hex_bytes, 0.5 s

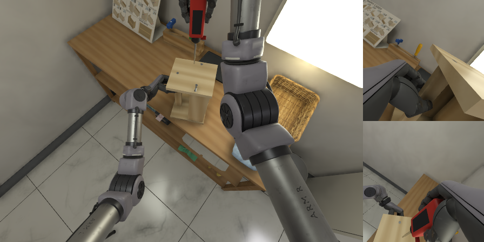R 36 279 427, -6 99 -9, -82 1 58, 31, tips -8 23 120, 22 64 124, 5 74 126, -14 80 122, -36 84 111. L -19 599 440, 91 41 3, 4 0 -100, 14, tips 15 -29 125, 21 -58 124, 5 -59 124, -12 -61 123, -30 -57 110. Base. Head 0 66. Camera 1553, 0 91 41, 100 0 0

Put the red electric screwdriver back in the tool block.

8058037E3800800800D438008008008008008008008008008008008008008008008008008008008008008757FF8B37F681870980A80071680B7E87327F67CB716801800800800800800
